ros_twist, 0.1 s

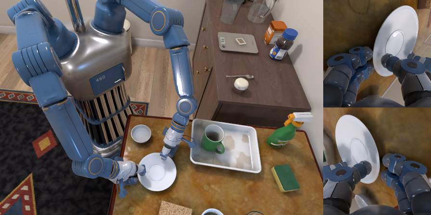R 636 -175 781, 30 55 -78, -36 -69 -63, 15, tips 0 -20 116, 15 17 117, -15 17 117. L 646 -36 780, 22 -59 -78, 26 -73 63, 11, tips 0 18 115, 15 -16 116, -15 -16 116. Camera 861 -306 1568, -41 42 -81, 65 76 6

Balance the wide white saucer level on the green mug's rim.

right_twist: {linear: {x: 0.000, y: 0.000, z: 0.000}, angular: {x: 0.00, y: 0.00, z: 0.00}}
right_gripper: {position: 0.010}
right_thumb: {thumb_x: 0.000, thumb_y: 0.026, thumb_z: 0.001}
right_index: {index_x: 0.000, index_y: -0.030, index_z: -0.002}
right_middle: {middle_x: 0.000, middle_y: -0.031, middle_z: -0.003}
left_twist: {linear: {x: 0.000, y: -0.001, z: -0.003}, angular: {x: 0.00, y: 0.00, z: 0.00}}
left_gripper: {position: 0.011}
left_thumb: {thumb_x: 0.000, thumb_y: -0.022, thumb_z: 0.001}
left_index: {index_x: 0.000, index_y: 0.023, index_z: 0.004}
left_middle: {middle_x: 0.000, middle_y: 0.027, middle_z: 0.000}
